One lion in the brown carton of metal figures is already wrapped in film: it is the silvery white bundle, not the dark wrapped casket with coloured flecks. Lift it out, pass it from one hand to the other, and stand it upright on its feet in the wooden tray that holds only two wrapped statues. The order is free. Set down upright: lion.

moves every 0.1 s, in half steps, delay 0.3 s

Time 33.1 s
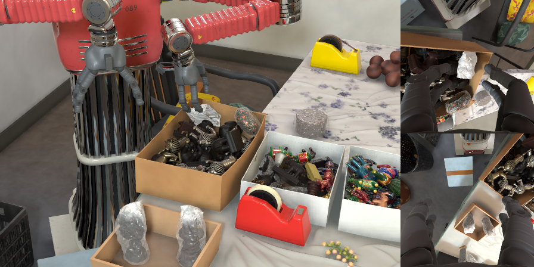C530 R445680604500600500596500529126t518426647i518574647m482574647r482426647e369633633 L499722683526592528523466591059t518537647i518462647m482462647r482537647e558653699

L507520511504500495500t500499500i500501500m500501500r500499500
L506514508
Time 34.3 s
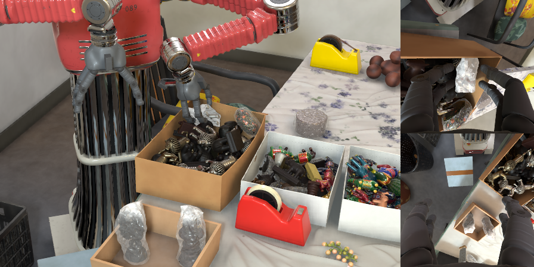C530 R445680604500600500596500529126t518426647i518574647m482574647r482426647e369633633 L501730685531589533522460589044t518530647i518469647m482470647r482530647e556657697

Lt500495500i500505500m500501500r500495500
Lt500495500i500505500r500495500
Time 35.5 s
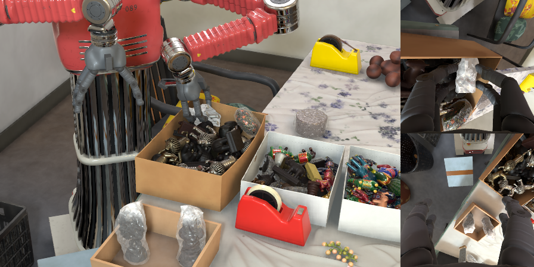C530 R445680604500600500596500529126t518426647i518574647m482574647r482426647e369633633 L501730685531589533522460589028t519521646i518477646m482475646r482523646e556657697

L501450496495500503500
L502436491495500506500
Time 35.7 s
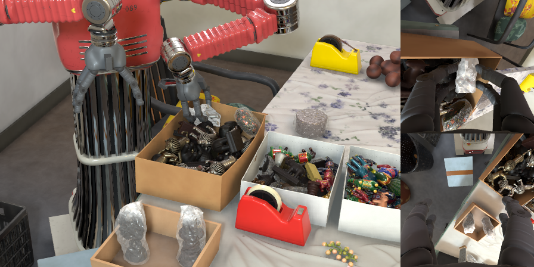C530 R445680604500600500596500529126t518426647i518574647m482574647r482426647e369633633 L501730685530590533522460589028t519521646i518477646m482475646r482523646e556657697

L503418484489500509500
L503408481484500515500
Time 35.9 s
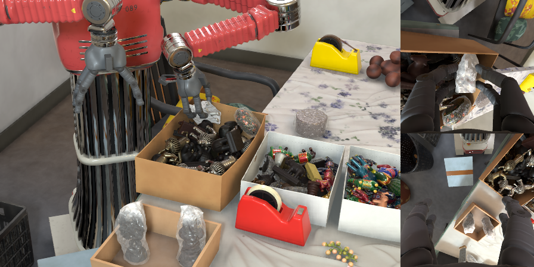C530 R445680604500600500596500529126t518426647i518574647m482574647r482426647e369633633 L501725684529591530522463590028t519521646i518477646m482475646r482523646e558654699

L504418480480500520500
L506440481479500519500
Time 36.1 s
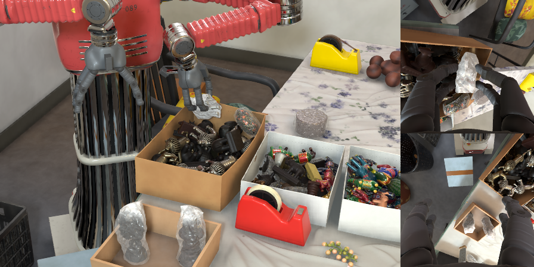C530 R445680604500600500596500529126t518426647i518574647m482574647r482426647e369633633 L502716682526593527524467591028t519521646i518477646m482475646r482523646e560649702

L503466487487500512500
hold
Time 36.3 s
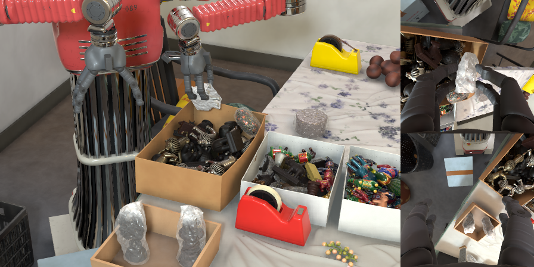C530 R445680604500600500596500529126t518426647i518574647m482574647r482426647e369633633 L502707680518596520526476594028t519521646i518477646m482475646r482523646e563645707

L497496500
hold
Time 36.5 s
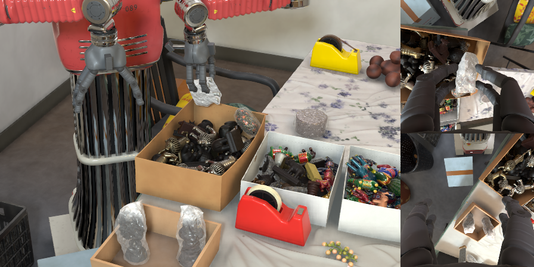C530 R445680604500600500596500529126t518426647i518574647m482574647r482426647e369633633 L503704678513598514527483595028t519521646i518477646m482475646r482523646e565644711

hold
hold
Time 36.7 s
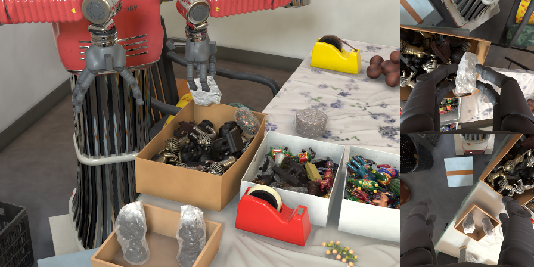C530 R445680604500600500596500529126t518426647i518574647m482574647r482426647e369633633 L502703678513598514527483595028t519521646i518477646m482475646r482523646e565644711

R505496507497490492500t500503500i500497500m500497500r500503500 L500488484501498511500
R509494511494482482500t500507500i500493500m500493500r500507500 L503480466503494524500
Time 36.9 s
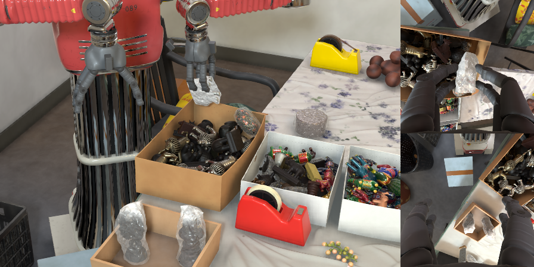C530 R445680604500600500596500529126t518426647i518574647m482574647r482426647e369633633 L502703678513598514527483595028t519521646i518477646m482475646r482523646e565644711

R511492512494476476500t500510500i500490500m500490500r500510500 L504476459502490531500e512502523
R512492513494474476500t500511500i500490500m500490500r500510500 L502476454503490534500
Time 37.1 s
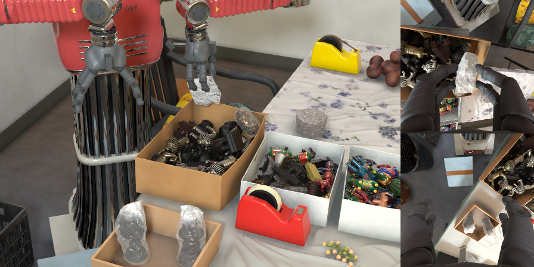C530 R445680604502600499595498531126t518427647i518573647m482573647r482427647e368634633 L502703676510598514527483595028t519521646i518477646m482475646r482523646e566645712

R512492513494474476500t500509500i500490500m500490500r500510500 L504476453503490534500
R514494512494474476500t500506500i500490500m500490500r500510500 L504478453503490534500
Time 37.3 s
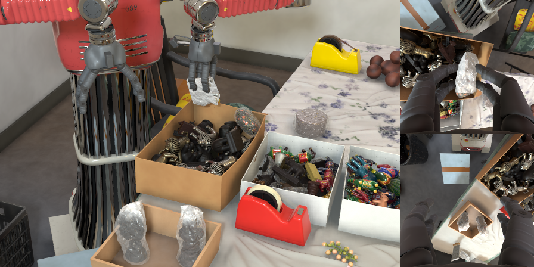C530 R447679605511599498591491540118t518433647i518567647m482567647r482433647e364635633 L502701672498599516525485596028t519521646i518477646m482475646r482523646e567645714

R514494512494474474500t500505500i500489500m500489500r500511500 L502480454503490534500
R514494512494474474500t500505500i500489500m500489500r500511500 L502480454501492535500
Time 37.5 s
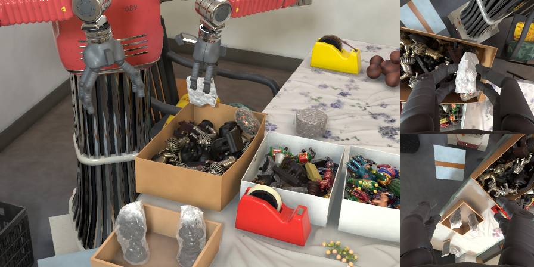C530 R449679607520598497586484549105t518440647i518561647m482561647r482439647e360637633 L502698666484597517524487596028t519521646i518477646m482475646r482523646e568646716

R514492512492474475500t500507500i500489500m500489500r500511500 L504482456503492534500
R515492513494476476500t500507500i500489500m500489500r500511500 L504486456501490533500
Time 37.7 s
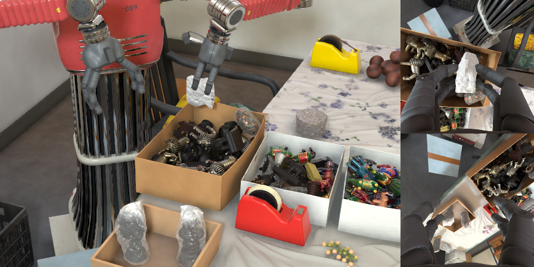C530 R450679607527596497581479555098t518442647i518556647m482556647r482444647e358638633 L502697662474595517522489597028t519521646i518477646m482475646r482523646e568647716

R515494513494476476500t500508500i500489500m500489500r500511500 L502488454501490533500
R515496513494474476500t500508500i500496500m500496500r500504500 L502490454503490534500
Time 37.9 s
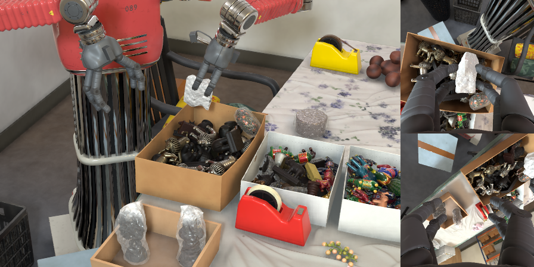C530 R452678609539592498570472566085t518447647i518548647m482548647r482452647e353643633 L502695656458589517520491598028t519521646i518477646m482475646r482523646e568651716

R516498512494474476500t500509500i500495500m500495500r500505500e482526503 L502492454503490534500
R518498513494474476500t500509500 L504494456503490534500e493522489
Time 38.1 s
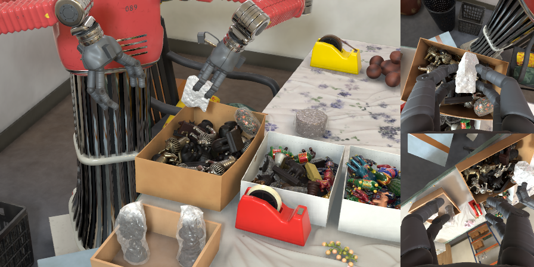C530 R454677610547588500561468573074t518452647i518541647m482541647r482459647e351646633 L502694650447583516517493598028t519521646i518477646m482475646r482523646e568653715

R521498515494474476500t500501499i500494499m500494499r500506499 L502494457503490534500
R524500515494476474500t500511498i500479495m500479495r500521495 L501494456501490533500
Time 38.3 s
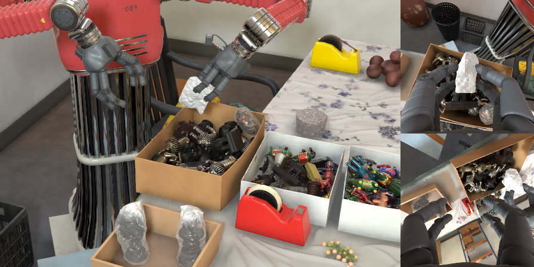C530 R457677611555584503550464579066t518457647i518539647m482539647r482461647e349649634 L502693645436575514514493599028t519521646i518477646m482475646r482523646e567656714

R528504516494476474500t500502500i500499500m500499500r500501500 L501496456503490534500
R532508515494474476500t500502501i500505501m500505501r500495501 L501496456503490534500
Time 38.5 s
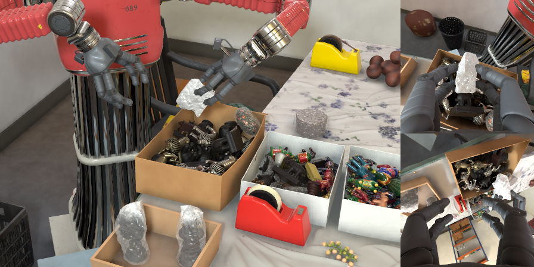C530 R459677613562578507539463584059t518461647i518536647m482536647r482464647e348652634 L503692640426566512511494599028t519521646i518477646m482475646r482523646e566658712

R540512518494474476500t500498501 L501496456503492534500
R543516521494476476500 L501496456501492533500
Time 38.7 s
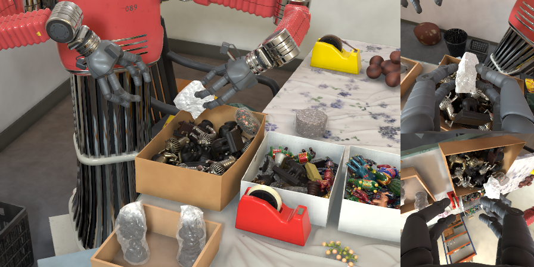C530 R462678615569572511527461588044t518466646i518526645m482526645r482474645e347657634 L503692635418556510508494599028t519521646i518477646m482475646r482523646e565662710

R543518521493478478500 L500496460501492530500e474546478
R538514517494482482500 L500496469502492525500e476546479
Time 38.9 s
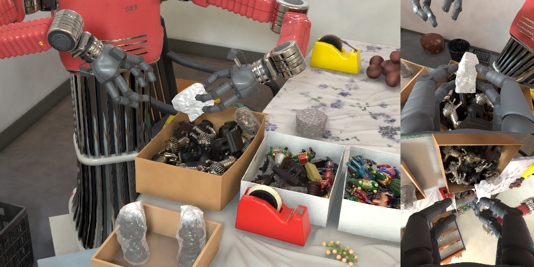C530 R467679616573566517514462591055t518464647i518534647m482534647r482466647e349661634 L503691629411545508506494600028t519521646i518477646m482475646r482523646e562666707

R522506511498488490500 L500498484503496515500
R506498505
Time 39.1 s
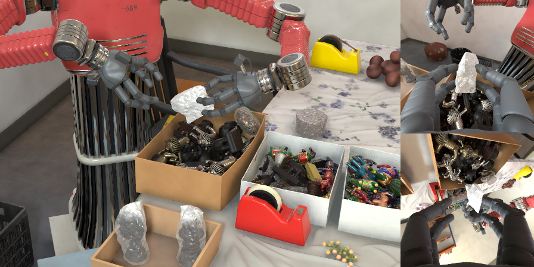C530 R472681618577560521503463593056t518464647i518536647m482536647r482464647e352667634 L503691625406534505504494600028t519521646i518477646m482475646r482523646e559671704

hold
hold
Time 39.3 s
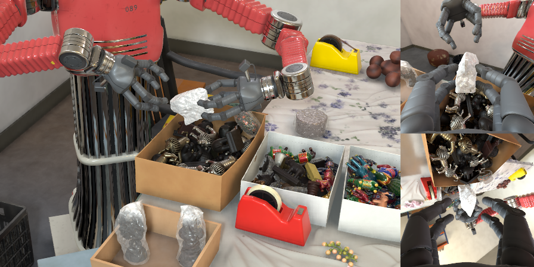C530 R475682620578557525497464593056t518464647i518536647m482536647r482464647e355669633 L503691622404528504502493600028t519521646i518477646m482475646r482523646e558674702

hold
hold
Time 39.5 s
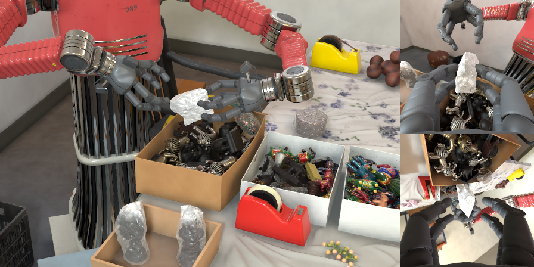C530 R475682620578557525496464593056t518464647i518536647m482536647r482464647e355669633 L503691622404527504502493600028t519521646i518477646m482475646r482523646e557674702

hold
R497494503
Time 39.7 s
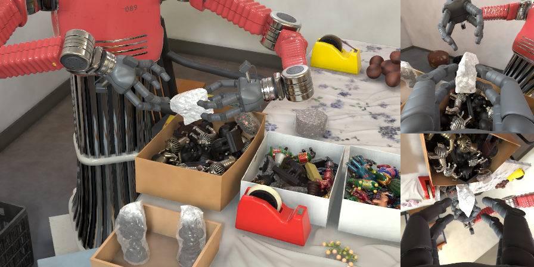C530 R475682620578557525496464593056t518464647i518536647m482536647r482464647e355669633 L503691622404528504502493600028t519521646i518477646m482475646r482523646e557674702

hold
hold
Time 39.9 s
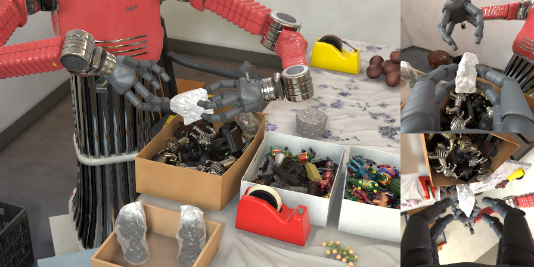C530 R475682620578557525497464593056t518464647i518536647m482536647r482464647e355669633 L503691622404528504502493600028t519521646i518477646m482475646r482523646e558674702

hold
R515512507500500497500
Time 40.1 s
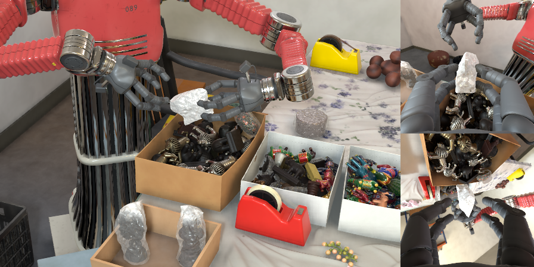C530 R475682620578557525497464593056t518464647i518536647m482536647r482464647e354669633 L503691622404528504502493600028t519521646i518477646m482475646r482523646e558674702

R529526512501500496500e516516500
R538530514501500496500e523516498
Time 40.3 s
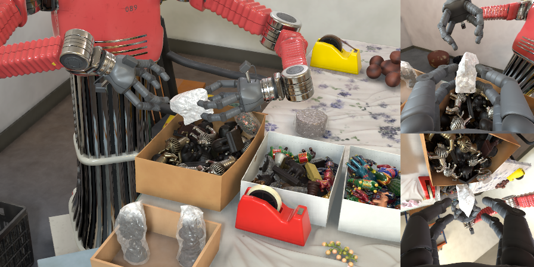C530 R475682620578557525497464593056t518464647i518536647m482536647r482464647e354669633 L503691622404528504502493600028t519521646i518477646m482475646r482523646e558674702

R538526514
R535524514
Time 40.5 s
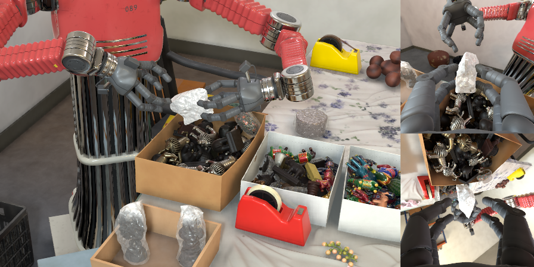C530 R478685621579556525496464593056t518464647i518536647m482536647r482464647e356671633 L503691622404528504502493600028t519521646i518477646m482475646r482523646e558674702

R528516511
R521512510
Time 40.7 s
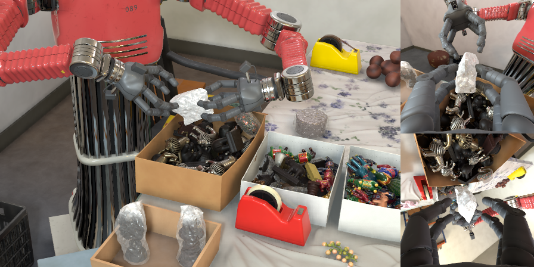C530 R482688622580555525495463593056t518464647i518536647m482536647r482464647e359673633 L503691622404528504502493600028t519521646i518477646m482475646r482523646e558674702

R515508507 L499496502
R509504505
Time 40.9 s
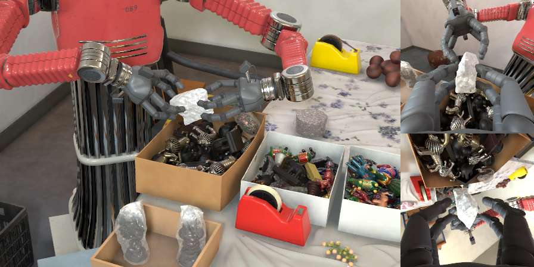C530 R486691624580555525495464593056t518464647i518536647m482536647r482464647e362674633 L503691622404528504502493600028t519521646i518477646m482475646r482523646e558674702

hold
hold
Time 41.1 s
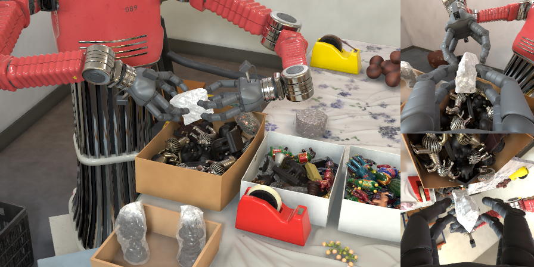C530 R487692624580555525496464593056t518464647i518536647m482536647r482464647e363674633 L503691622404528504502493600028t519521646i518477646m482475646r482523646e558674702

hold
Rt500504500i500496500m500496500r500504500
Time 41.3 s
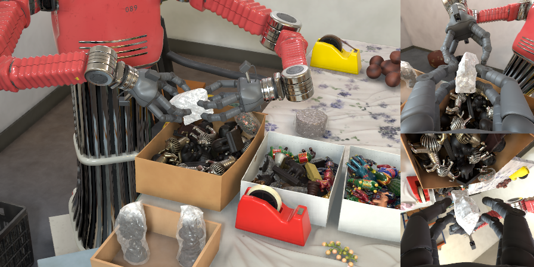C530 R488692624580555525496464593056t518464647i518536647m482536647r482464647e364675633 L503691622404528504502493600028t519521646i518477646m482475646r482523646e558674702

Rt500505500i500495500m500495500r500505500
Rt500505500i500495500m500495500r500505500
Rt500506500i500495500m500495500r500505500
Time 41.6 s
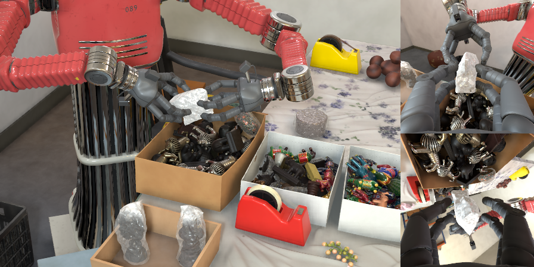C530 R488692624580555525496464593055t518465647i518536647m482536647r482464647e364675633 L503691622404528504502493600028t519521646i518477646m482475646r482523646e558674702

Rt500506500i500495500m500495500r500505500
Rt500506500i500495500m500495500r500505500
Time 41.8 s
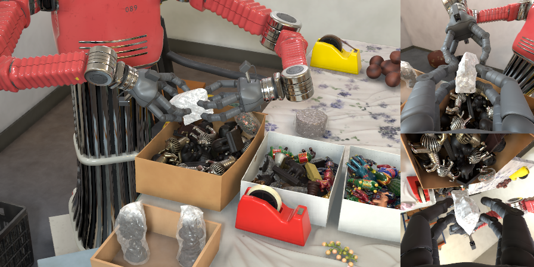C530 R488692624580555525496464593048t518468647i518532647m482532647r482468647e364675633 L503691622404528504502493600028t519521646i518477646m482475646r482523646e558674702

Rt500501500i500494500m500494500r500501500
Ri500494500m500499500 L499496502499498502500
